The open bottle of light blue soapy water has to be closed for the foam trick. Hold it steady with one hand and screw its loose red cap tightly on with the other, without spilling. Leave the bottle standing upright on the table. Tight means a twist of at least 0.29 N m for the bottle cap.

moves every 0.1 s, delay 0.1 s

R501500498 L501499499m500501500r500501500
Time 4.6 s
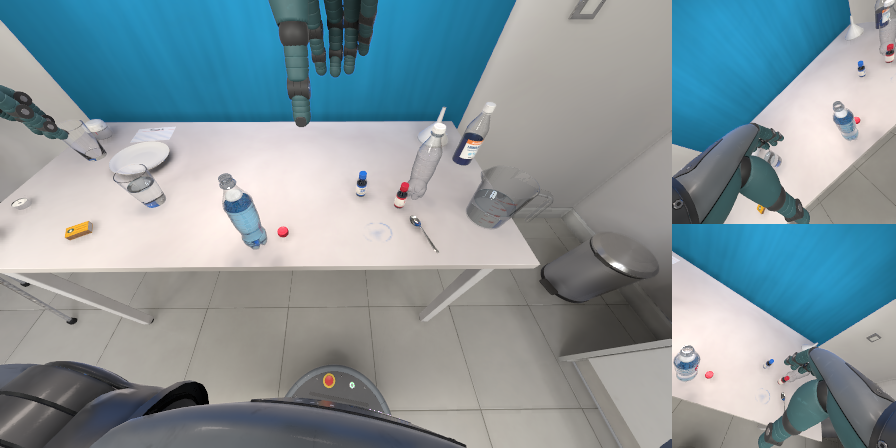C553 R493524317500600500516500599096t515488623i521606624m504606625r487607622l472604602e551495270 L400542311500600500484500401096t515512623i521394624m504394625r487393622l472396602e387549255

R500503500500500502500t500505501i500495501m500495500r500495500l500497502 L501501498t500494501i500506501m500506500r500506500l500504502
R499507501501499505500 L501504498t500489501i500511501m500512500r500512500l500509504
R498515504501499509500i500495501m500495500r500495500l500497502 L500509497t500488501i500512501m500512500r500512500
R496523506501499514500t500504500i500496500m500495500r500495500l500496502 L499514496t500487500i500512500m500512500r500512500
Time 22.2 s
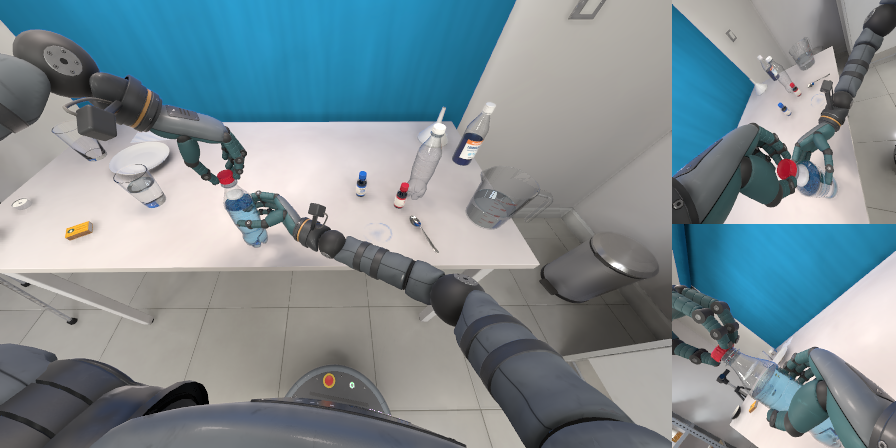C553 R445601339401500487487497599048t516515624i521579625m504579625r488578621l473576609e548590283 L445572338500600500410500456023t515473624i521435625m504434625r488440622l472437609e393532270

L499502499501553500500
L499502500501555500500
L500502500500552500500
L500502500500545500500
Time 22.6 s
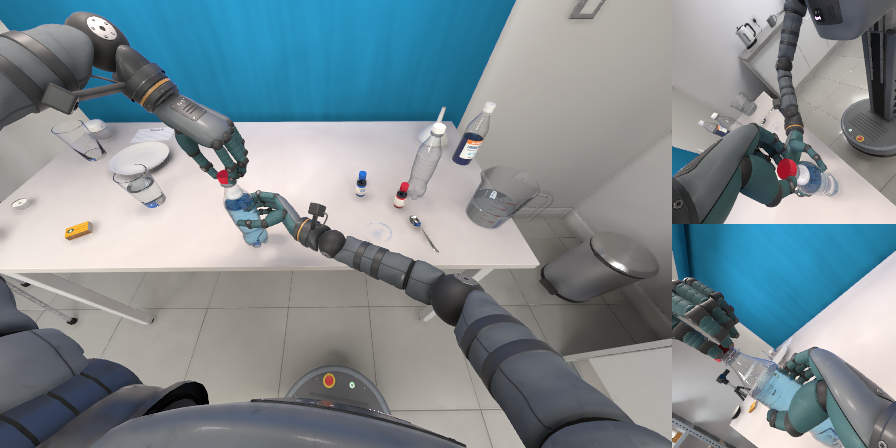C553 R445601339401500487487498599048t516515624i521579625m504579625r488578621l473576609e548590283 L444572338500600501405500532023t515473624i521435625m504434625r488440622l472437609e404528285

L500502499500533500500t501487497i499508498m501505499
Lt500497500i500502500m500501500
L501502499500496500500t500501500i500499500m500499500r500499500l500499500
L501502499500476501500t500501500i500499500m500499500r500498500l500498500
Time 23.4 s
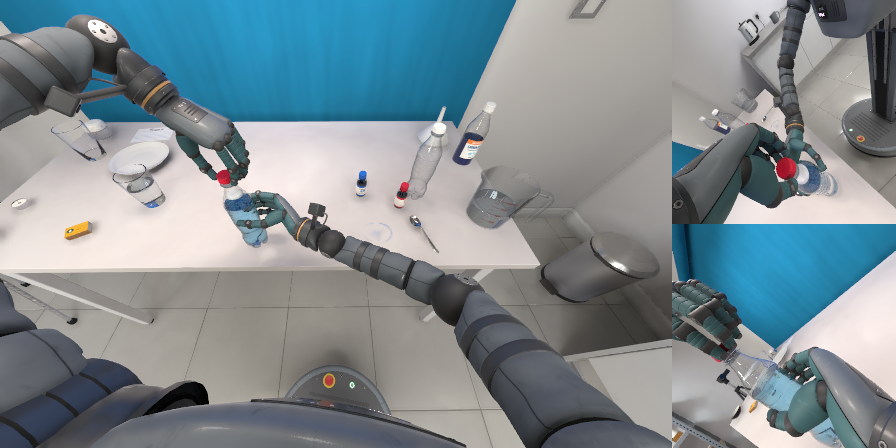C553 R445601338401500487487497599048t516515624i521579625m504579625r488579621l473576609e548590282 L444573338500600500400500501032t515477624i521430625m504430625r488435622l472433609e400528280

L503499498500451500500
L503498498500453500500i500499500
L503498499500455499500
L503499499500457499500
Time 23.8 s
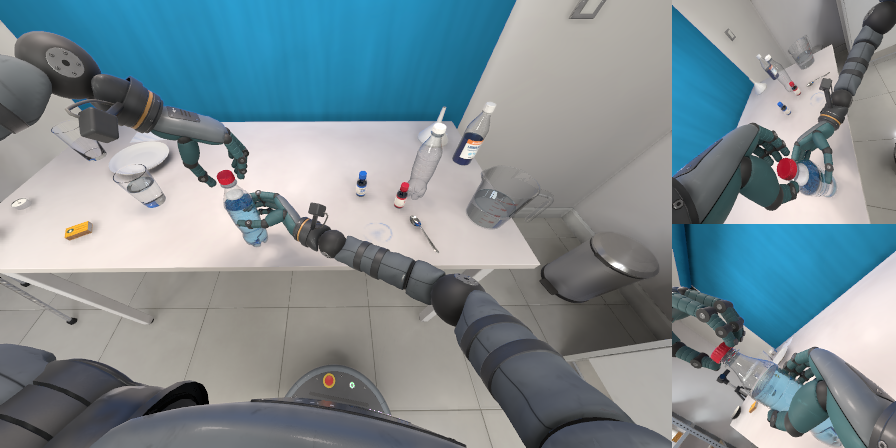C553 R445600338401500487487497599048t515515624i521579625m504579625r488579621l473576609e548590283 L445573338500600501419500442038t514480624i521427626m504427625r488427622l472425609e393532269

L502500500500457500500e497501494
L501500500500457500500
L501500500500457499500
L501499500500456499500
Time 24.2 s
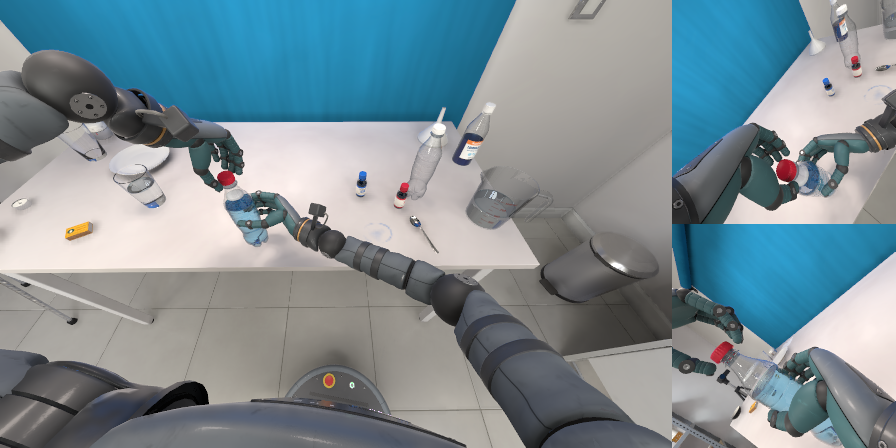C553 R445601339401500487487497599048t514515624i521579625m504579625r488579621l473576609e548590283 L445573338500600500471500404038t514480624i521427626m504427625r488427622l472425609e392532266

L501499500500454500500
Rt498527494 L501499500500452500500
L501499500500450499500e536465527
L501499500500449499500
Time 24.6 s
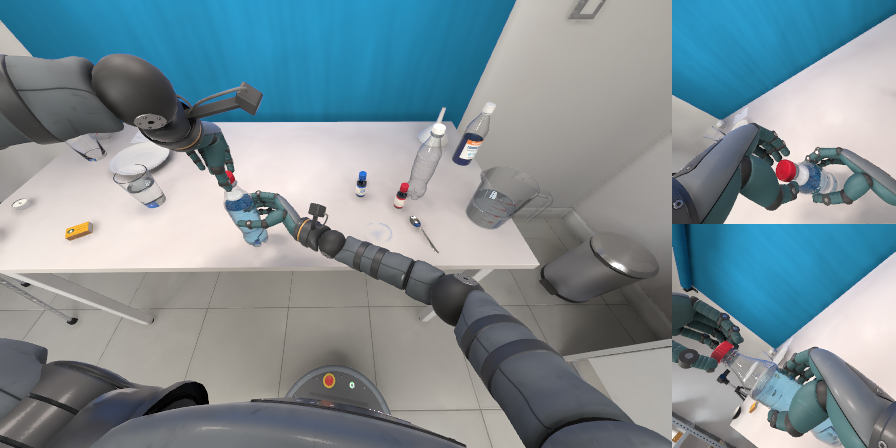C553 R445601339401499487487497599048t514515624i521579625m504579625r488579621l473576609e548589283 L445573339500600500540500408038t514480624i521427626m504427625r488427622l472425609e400518272

L500499500500450499500e541479529
L500499500500452500500t501496500i500504500m500503500r500504500l500503500e538489529
L501500499500458500500t501494500i500505500m500505500r500505500l500504500
L501500499500468500500i500506500m500505500r500505500l500504500e518506520
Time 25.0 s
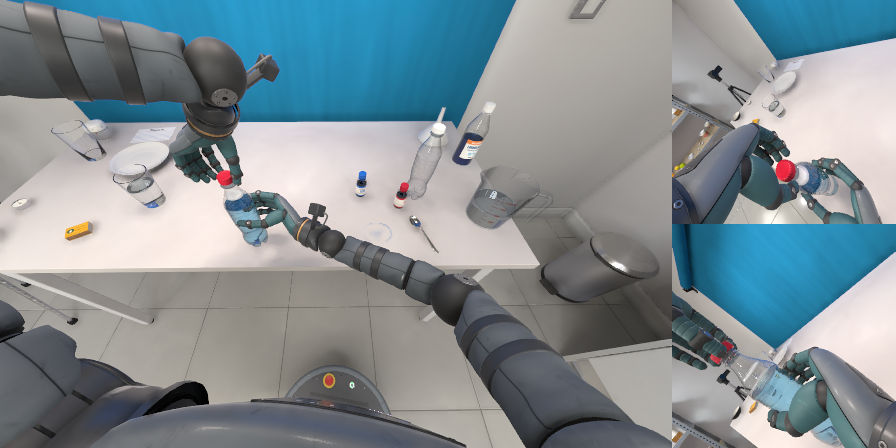C553 R445601338401499487487497599048t514515624i521579625m504579625r488579621l473576609e547590282 L445573339500600500594500466032t515477624i521430626m504430625r488430622l472427609e420507286

Lt500496500i500506500m500505500r500505500l500505500
Rt499527494 L500500499500502500500t500496500i500506500m500501500r500505500l500505500
L500499498500522500500t500501500i500506500r500505500l500505500
L501499498500537500500t500496499i500503499m500502499r500505500l500506500
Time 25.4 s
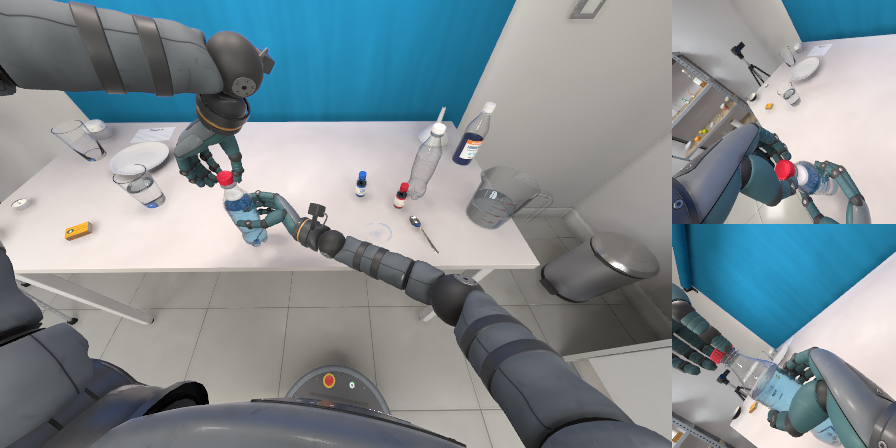C553 R445601338401500487487497599048t514515624i521579625m504579625r488579621l473576609e547590282 L445573339500600500596500472026t516474625i521435626m504432626r488435622l472432609e421509288

L501500498500545500500t500487497i499506498m500505499
L501500498501549500500t501478494i499509497m500506498
L501500498501551500500t501477493i499510496m501506498
L501500498500550500500t501478493i500512496m501508498r500501500l501501500
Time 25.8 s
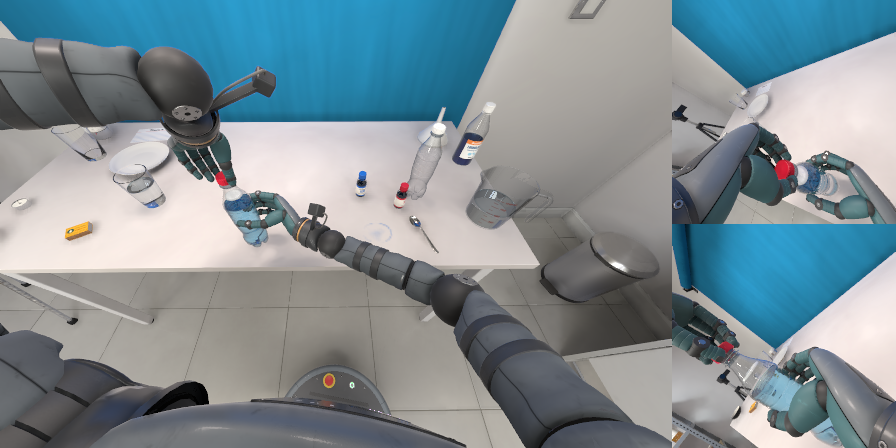C553 R445601338401500487487497599048t515515624i521579625m504579625r488579621l473576609e547590282 L445573339501600500555500417022t516472624i521436625m503433625r488439622l472437609e407514279

L501500498500548500500t500479493i500513496m501509497r500502500l501502500
L501499498501547501500
L500499498501544501500l500501500
L500499499500543500500
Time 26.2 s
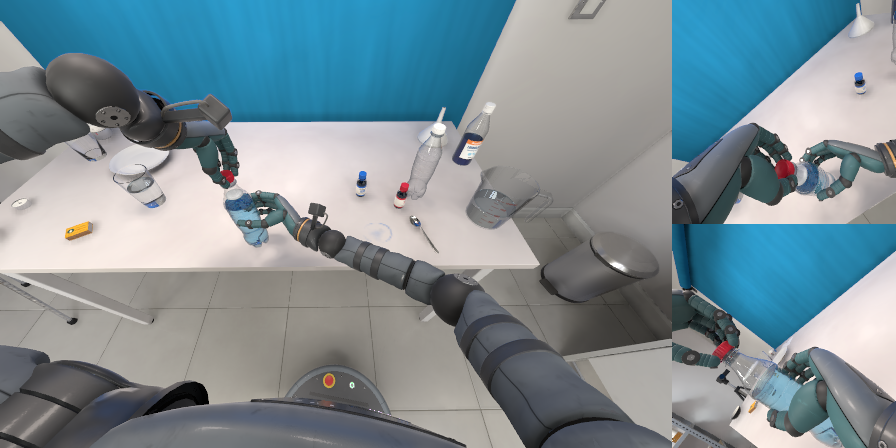C553 R445601339401500487487498599048t515516624i521579625m504579625r488579621l473576609e548590283 L445573338500600500486500401022t516471624i522437625m504433626r488441622l473439609e394529268

L500499499500543500500
L500500499501542501500
L500500498501542501500
L500499498500543500500e509495519
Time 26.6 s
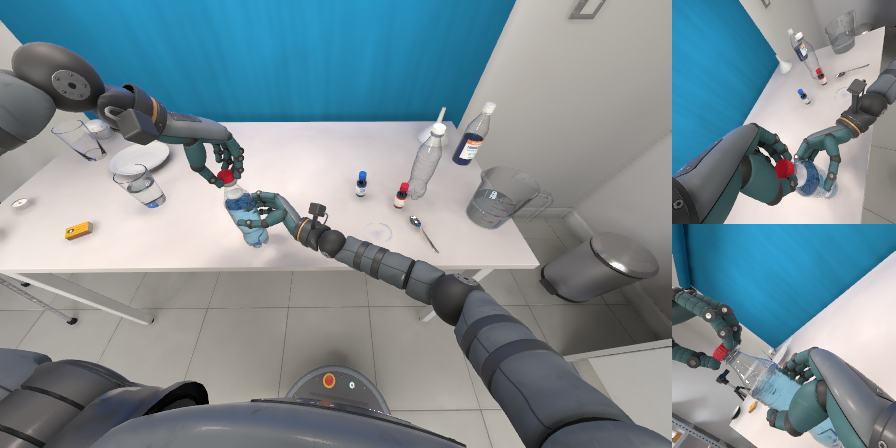C553 R445601339401500487487498599048t516516624i521579625m504579625r488578621l473576609e548590283 L445573338500600500430500429022t516471624i522437625m504433626r488441622l473439609e392534267

L500500499500544500500
L500500499500547500500
L501500499500550501500
L502500499501551501500
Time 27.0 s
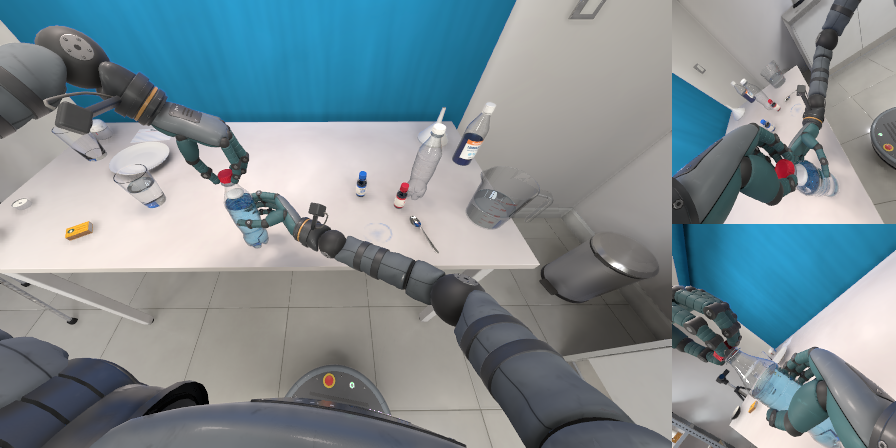C553 R445601339401500487487498599048t517516624i521579625m504579625r488578621l473576609e548590283 L444573338500600500401500489022t516471624i522437625m504433626r488441622l473439609e397531276

L502500499500551500500
L502500498499546500500
Rt495527493r501496500 L502500498500537501500
L502499498500523501500
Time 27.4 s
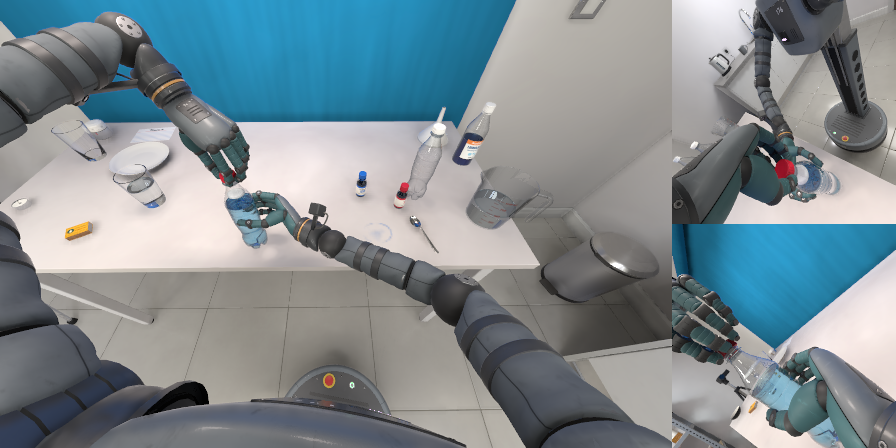C553 R445601339401499487487498599048t517516624i521579625m504579625r488578621l473576609e548590282 L444573338501600501417501556022t516471624i522437625m504433626r488441622l473439609e410528291

L502499498499509501500
hold
Lt498484495i498509497m500508497
Lt498488497i499507498m500507498
